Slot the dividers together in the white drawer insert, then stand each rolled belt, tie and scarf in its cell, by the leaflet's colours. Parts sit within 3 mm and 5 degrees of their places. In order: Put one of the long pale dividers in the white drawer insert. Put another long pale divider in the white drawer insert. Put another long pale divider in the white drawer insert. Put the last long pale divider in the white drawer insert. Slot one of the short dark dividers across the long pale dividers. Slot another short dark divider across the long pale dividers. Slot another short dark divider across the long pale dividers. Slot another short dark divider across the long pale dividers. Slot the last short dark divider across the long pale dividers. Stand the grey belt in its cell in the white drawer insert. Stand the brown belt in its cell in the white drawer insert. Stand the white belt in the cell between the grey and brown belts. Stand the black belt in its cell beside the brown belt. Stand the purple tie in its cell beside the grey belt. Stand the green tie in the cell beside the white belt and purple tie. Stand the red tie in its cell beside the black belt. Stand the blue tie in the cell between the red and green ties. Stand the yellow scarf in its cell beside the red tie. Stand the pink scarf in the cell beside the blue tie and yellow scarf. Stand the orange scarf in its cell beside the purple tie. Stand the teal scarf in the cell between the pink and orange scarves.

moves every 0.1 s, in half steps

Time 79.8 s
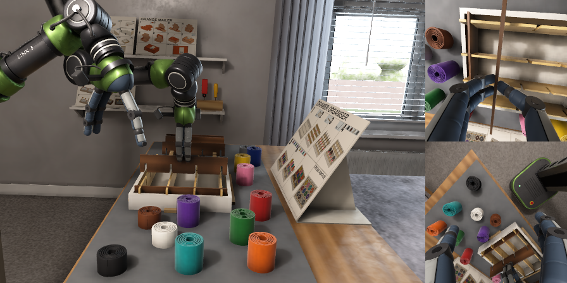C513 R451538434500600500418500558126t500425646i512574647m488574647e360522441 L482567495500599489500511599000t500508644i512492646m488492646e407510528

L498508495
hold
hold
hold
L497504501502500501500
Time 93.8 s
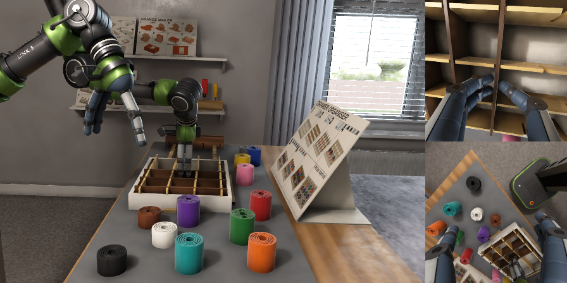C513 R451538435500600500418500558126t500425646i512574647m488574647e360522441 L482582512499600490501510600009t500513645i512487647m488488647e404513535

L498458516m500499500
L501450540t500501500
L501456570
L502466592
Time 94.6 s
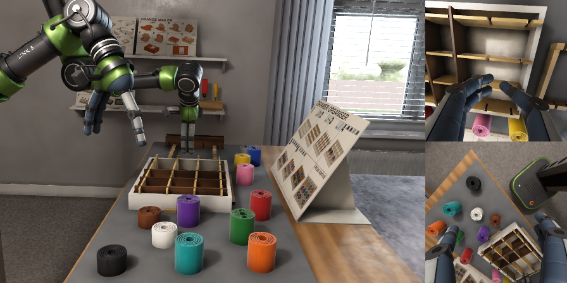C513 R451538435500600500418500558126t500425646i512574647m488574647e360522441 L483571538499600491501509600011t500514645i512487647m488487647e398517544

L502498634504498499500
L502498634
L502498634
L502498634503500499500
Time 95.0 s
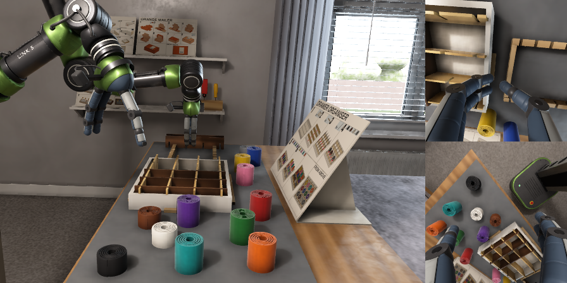C513 R451537435500600500418500558126t500425646i512574647m488574647e360522441 L483571562499600492500508600011t500514645i512487647m488487647e397517551

L502500634504500499500
L500500633
L500498632
L502498628
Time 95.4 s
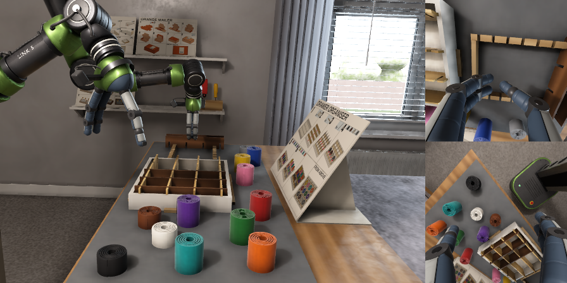C513 R451537435500600500418500558126t500425646i512574647m488574647e360522441 L484571587499600493501507600011t500514645i512487647m488487647e399517557

L502502621504500499500
L502506615
L501508604
L501512594503498499500
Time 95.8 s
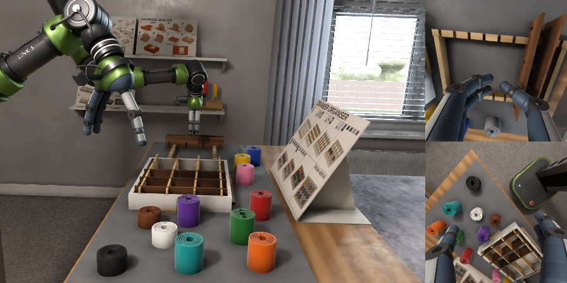C513 R451537435500600500418500558126t500425646i512574647m488574647e360522441 L484573608499600494501506600011t500514645i512487647m488487647e403514564

L500518578
L499526563
L497532544503500499500
L498532523
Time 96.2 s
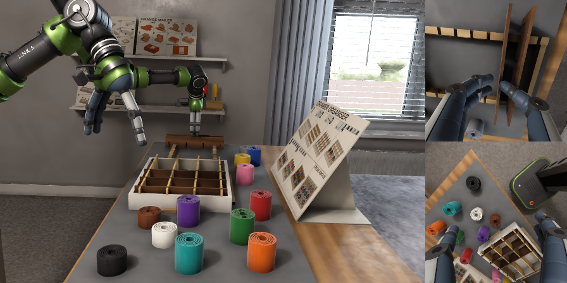C513 R451537435500600500418500558126t500425646i512574647m488574647e360522441 L484577620500600495500505600011t500514645i512487647m488487647e406512570

L497528508
L497520501
L498512499
hold
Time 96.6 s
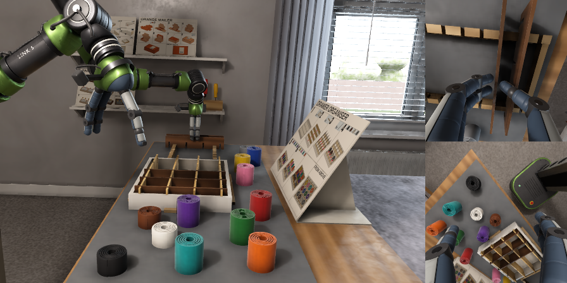C513 R451537435500600500418500558126t500425646i512574647m488574647e360522441 L484582621500600495500505600011t500514645i512487647m488487647e407511570

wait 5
L499498497
hold
hold
hold
Lt500495500i500505500m500505500
hold
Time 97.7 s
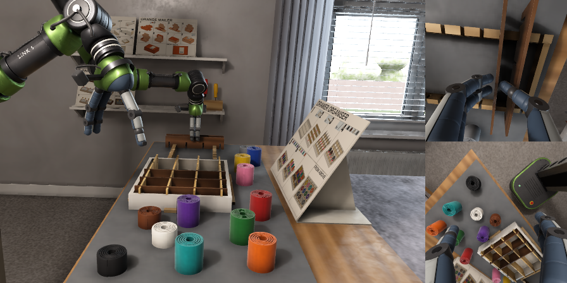C513 R451537435500600500418500558126t500425646i512574647m488574647e360522441 L485582621500600495500505600009t500513645i512488647m488487647e407511570

Lt500495500i500505500m500505500
Lt500495500i500505500m500505500
L496488499t500499499i500501499m500501499
L496472499t500491496i500507497m500507497
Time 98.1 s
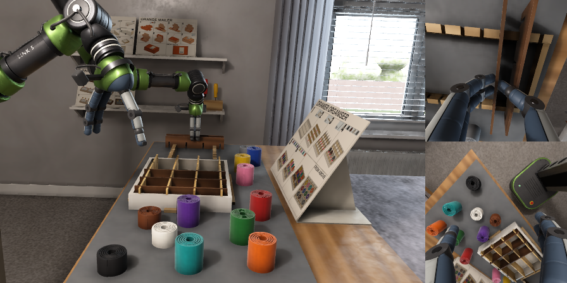C513 R451537435500600500418500558126t500425646i512574647m488574647e360522441 L484582621500600495500505600002t500510646i512491647m488491647e407511570

L498450499t500483491i500513494m500513494
L499432497t500479488i500517492m500517492
L498424482
L496426456i500517491
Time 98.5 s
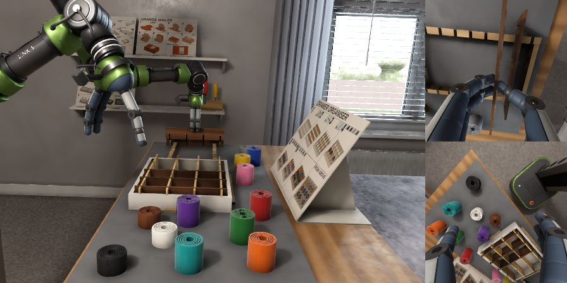C513 R451537435500600500418500558126t500425646i512574647m488574647e360522441 L484573621500600496500504600000t500508644i512492647m488492646e406512569

L494440426497500501500t500481490m500517492
L496458403
L493476387497500501500
L496488380497500501500
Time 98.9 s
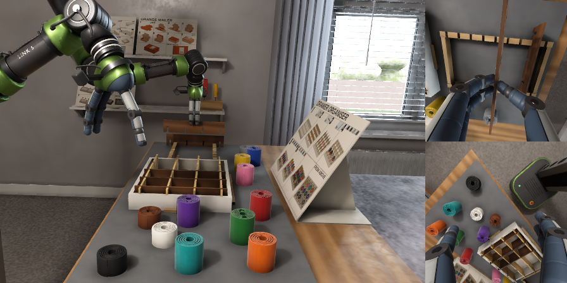C513 R451537435500600500418500558126t500425646i512574647m488574647e360522441 L484563605500600495500505600000t500508644i512492646m488492646e402515563

L494494373496500501500
L494498371
L493498370496500501500
L494498373
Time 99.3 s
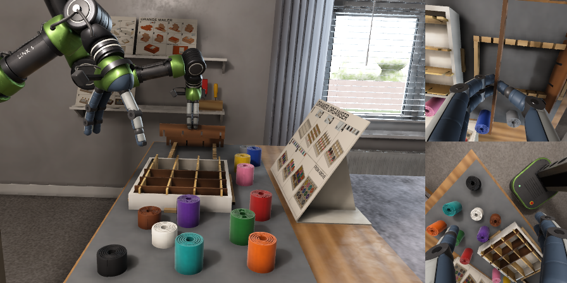C513 R451537435500600500418500558126t500425646i512574647m488574647e360522441 L483562582500600493500507600000t500508644i512492646m488492646e399517556

L494500373496500501500
L496498373496500501500
L495500375
L495500382495500502500
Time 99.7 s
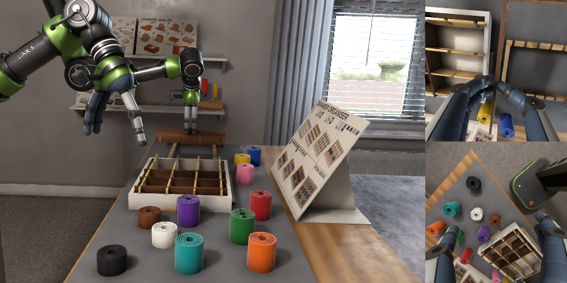C513 R451537435500600500418500558126t500425646i512574647m488574647e360522441 L483562559500600492500508600000t500508644i512492646m488492646e397517550

L494504390
L494504396
L495508405
L494512415m500518491
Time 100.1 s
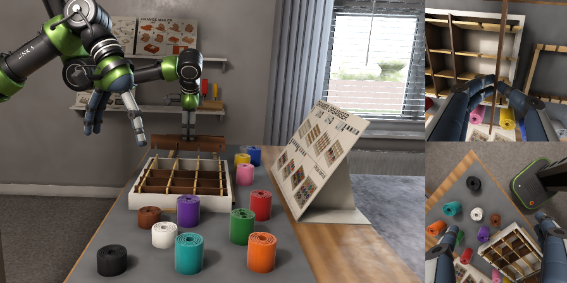C513 R451538435500600500418500558126t500425646i512574647m488574647e360522441 L482563540499600491500509600000t500508644i512492646m488492646e399516545

L495516430497500501500
L497518448
L499518468
L499516485498500499500
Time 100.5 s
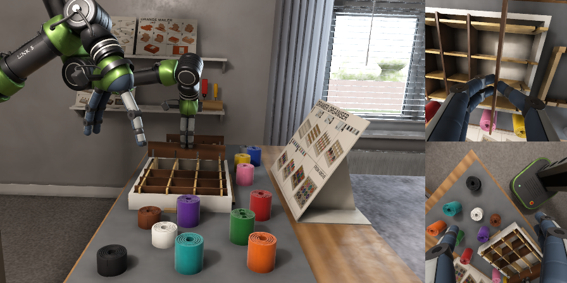C513 R451538435500600500418500558126t500425646i512574647m488574647e360522441 L482567530498599490500510599000t500508644i512492646m488492646e400516542

L498510495
hold
hold
hold
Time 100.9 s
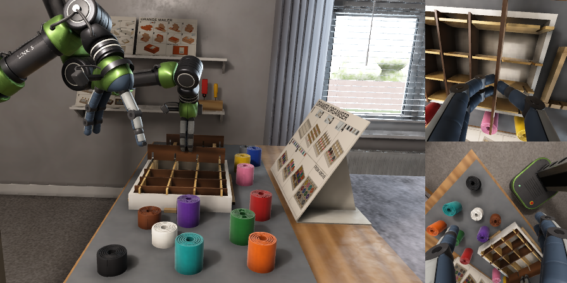C513 R451537435500600500418500558126t500425646i512574647m488574647e360522441 L482568529498599489500511599000t500508644i512492646m488492646e400516542

hold
hold
hold
L499500504
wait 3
L497498501498500499500
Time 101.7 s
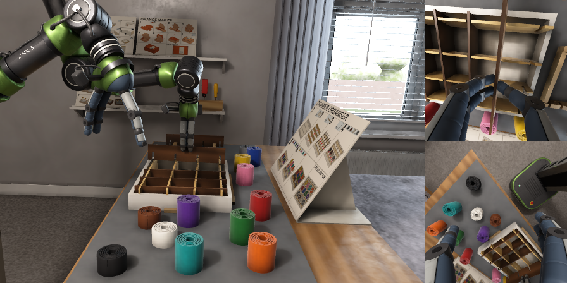C513 R451538435500600500418500558126t500425646i512574647m488574647e360522441 L482568529498599489500511599000t500508644i512492646m488492646e400516542

L497498501496498501500
L497504501t500482491i500518492
L497510501
L497516501
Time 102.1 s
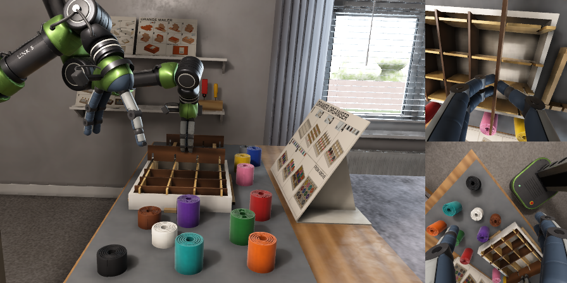C513 R451538435500600500418500558126t500425646i512574647m488574647e360522441 L482569529498599487499513599000t500508644i512492646m488492646e400516542

L497516501499500502500
L499516502
L500514500499500502500
L502512501
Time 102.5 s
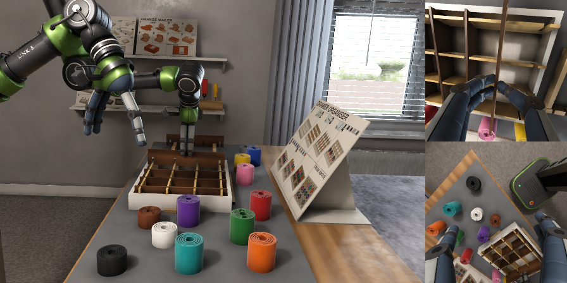C513 R451538435500600500418500558126t500425646i512574647m488574647e360522441 L482572530497599487499513599000t500508645i512492647m488492646e400516542

L504508501
L502508501
L500508500499500497500
L498510499499500496500
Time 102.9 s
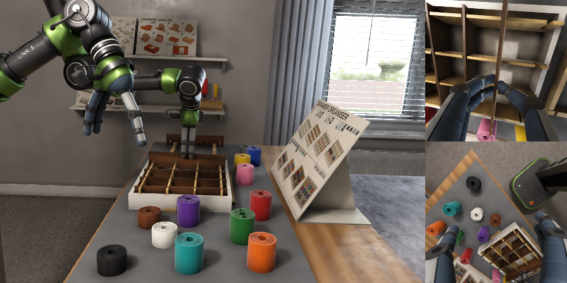C513 R451537435500600500418500558126t500425646i512574647m488574647e360522441 L483574530497599487499513599000t500508645i512492647m488492646e401515542

L496514501500500494500
L496520501
L496524501499500496500
L497526501
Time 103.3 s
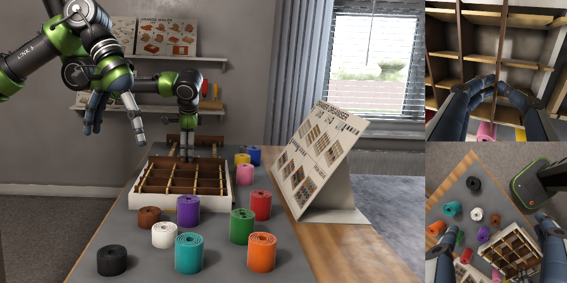C513 R451538435500600500418500558126t500425646i512574647m488574647e360522441 L482578529500599487499513599000t500508645i512492647m488492646e399516542

L497526501
L497522501
L497516501
hold
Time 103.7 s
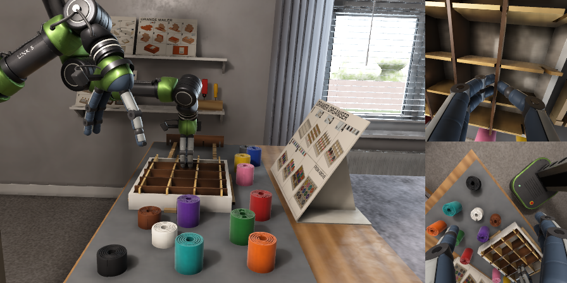C513 R451538435500600500418500558126t500425646i512574647m488574647e360522441 L482582530500599487499514599000t500508645i512492647m488492646e399516542

hold
hold
L500502500
L501504498502500501500
Lt500482491i500518490
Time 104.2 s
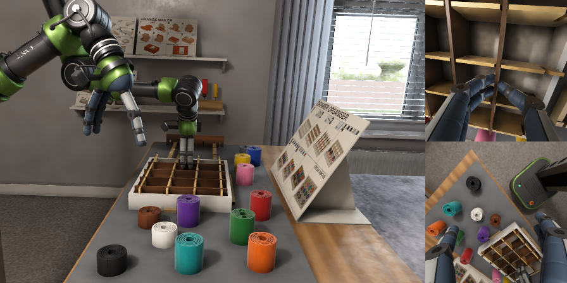C513 R451537435500600500418500558126t500425646i512574647m488574647e360522441 L482582529500599487499513599000t500508644i512492647m488492646e399516542

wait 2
Lt500491496i500509496m500509496
Lt500500501i500500501m500500501
Lt500501500i500499500m500499500
Lt500502500i500498500m500497500
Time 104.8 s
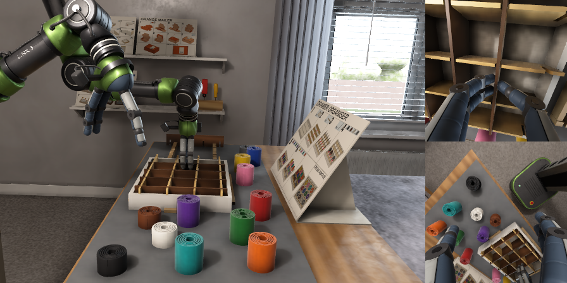C513 R451538435500600500418500558126t500425646i512574647m488574647e360522441 L482583529500599487499513599002t500510645i512491647m488491647e400516542

L498502499t500503499i500497499m500497499
hold
Li500498500
L497498501i500498500m500499500
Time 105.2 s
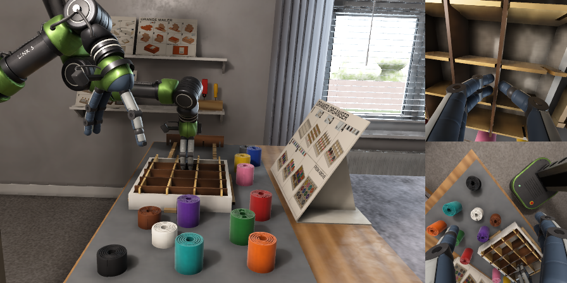C513 R451538435500600500418500558126t500425646i512574647m488574647e360522441 L482583529500599487499513599008t500513645i512488646m488488646e400516542

L497490501t500501500m500499500
L499474502t500501501
L500458513t500501501
L499450534
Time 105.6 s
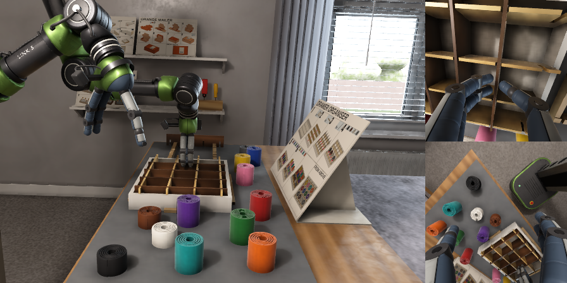C513 R451538435500600500418500558126t500425646i512574647m488574647e360522441 L482579530500599487499513599010t500514645i512487646m488487646e399516542

L498452559
L499462580502500501500
L500474597
L502484609504500499500
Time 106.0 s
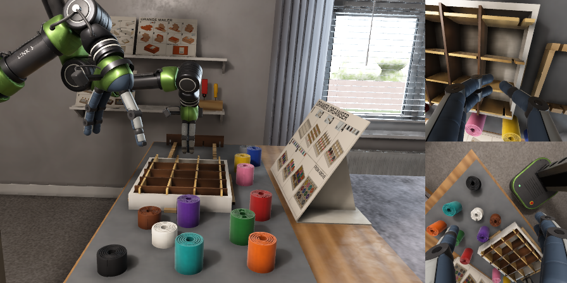C513 R451537435500600500418500558126t500425646i512574647m488574647e360522441 L483572542500599488499512599010t500514645i512487646m488487646e397517546

L501492617
L501496623504500499500
L501498625
L500498627504500499500
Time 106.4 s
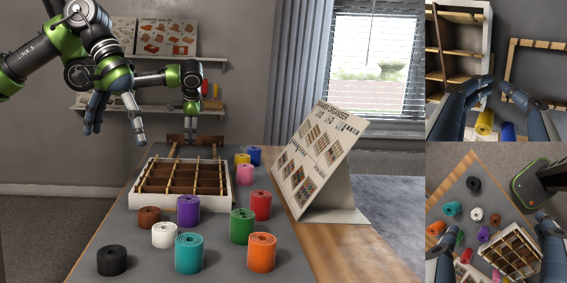C513 R451537435500600500418500558126t500425646i512574647m488574647e360522441 L483571564500599489499511599010t500514645i512487646m488487646e397517552

L502498628
L502498628504502499500
L502498626504502499500
L501498625506500500500
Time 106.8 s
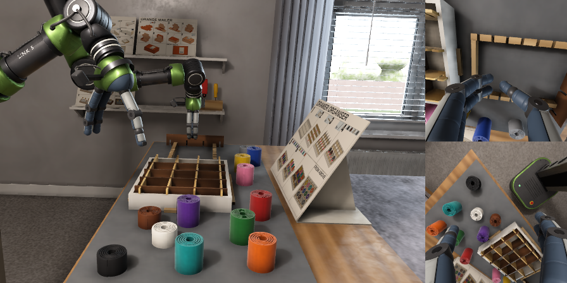C513 R451537435500600500418500558126t500425646i512574647m488574647e360522441 L484571587500600491500509600010t500514645i512487646m488487646e399516558

L501500623
L501500619504500499500
L501504613
L500506604504500499500
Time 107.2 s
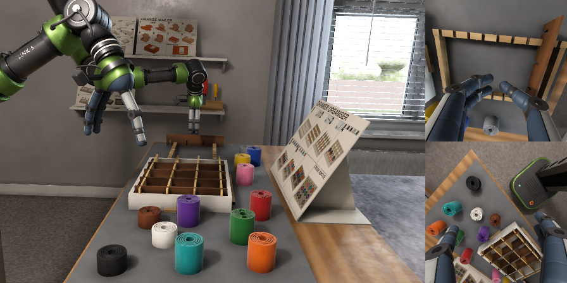C513 R451537435500600500418500558126t500425646i512574647m488574647e360522441 L484572609500600493500507600010t500514645i512487646m488487646e403514565

L500510596504500499500
L500512585
L501520570
L498526554503500499500
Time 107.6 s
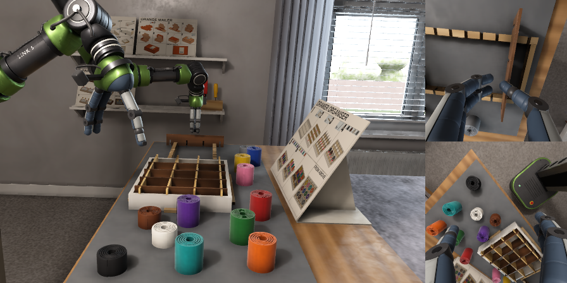C513 R451537435500600500418500558126t500425646i512574647m488574647e360522441 L484575625499600494500506600010t500514645i512487646m488487646e408510572

L498530535
L498530518503500499500
L498526506
L498520499
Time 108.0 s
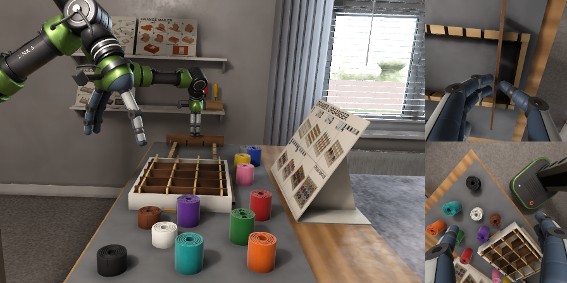C513 R451537435500600500418500558126t500425646i512574647m488574647e360522441 L484580630500600495500505600010t500514645i512487646m488487646e409509575

hold
L498504499
hold
hold
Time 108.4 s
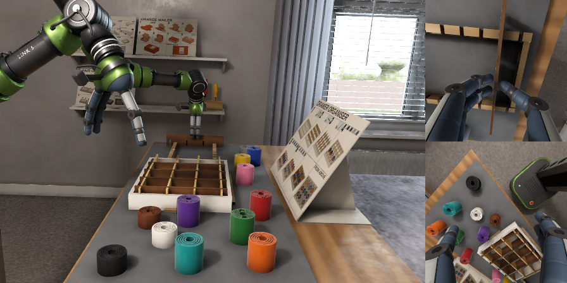C513 R451537435500600500418500558126t500425646i512574647m488574647e360522441 L484582630500600495500505600010t500514645i512487646m488487646e410509575

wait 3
L499496497
L497496497
hold
L497498497
hold
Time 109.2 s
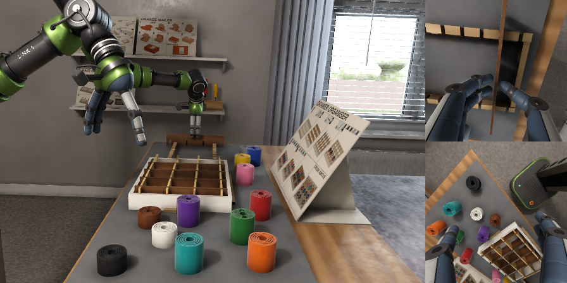C513 R451537435500600500418500558126t500425646i512574647m488574647e360522441 L484582630500600495500505600010t500514645i512487646m488487646e409509574

hold
Lt500495500i500504500m500504500
hold
Lt500495500i500504500m500504500
Lt500495500i500504500m500504500
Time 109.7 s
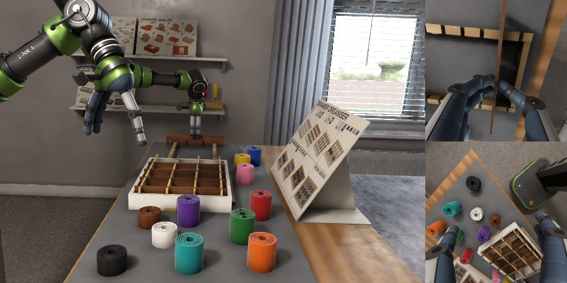C513 R451537435500600500418500558126t500425646i512574647m488574647e360522441 L484582630500600495500505600003t500510646i512490647m488490647e409509574

Lt500499500i500501500m500501500
Lt500491495i500506497m500506497
Lt500484491i500512494m500513494
Lt500479488i500516492m500517492
L498488499
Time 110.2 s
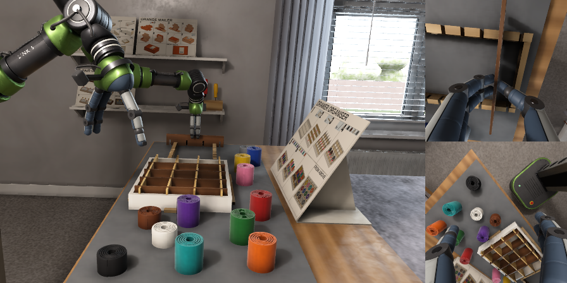C513 R451537435500600500418500558126t500425646i512574647m488574647e360522441 L484582630500600495500505600000t500507645i512491646m488491646e409509574

L498472499i500516492
L499450497
L499428497
L498420480
